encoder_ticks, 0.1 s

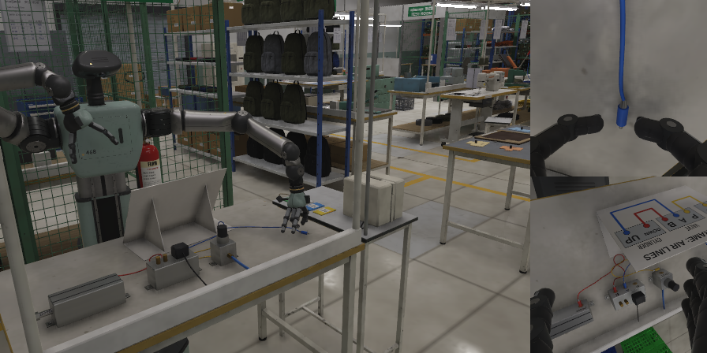R joints 138 47 -83 140 -60 47 118, 288 -61 420, 0 35 -94, 0 94 35, 126, tips 0 -75 145, 23 74 147, 0 74 147, -23 74 147. L joints 86 74 -109 63 -59 10 21, 495 664 33, 16 1 -99, -47 88 -7, 27, tips 0 23 129, 23 -103 129, 0 -21 131, -23 -102 129. Torso joints 741. Base. Camera 1862 -260 754, -84 47 -29, 49 87 -2
3620,2582,1099,3639,1361,2585,3391,126,0,-75,145,23,74,147,0,74,147,-23,74,147,3029,2889,802,2769,1374,2163,2291,27,0,23,129,23,-103,129,0,-21,131,-23,-102,129,741,0,0,2048

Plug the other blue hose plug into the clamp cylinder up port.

3620,2583,1099,3640,1361,2585,3392,126,0,-75,145,23,74,147,0,74,147,-23,74,147,2990,2873,800,2749,1415,2175,2292,27,0,24,129,23,-103,128,0,-21,131,-23,-102,129,741,0,0,2048
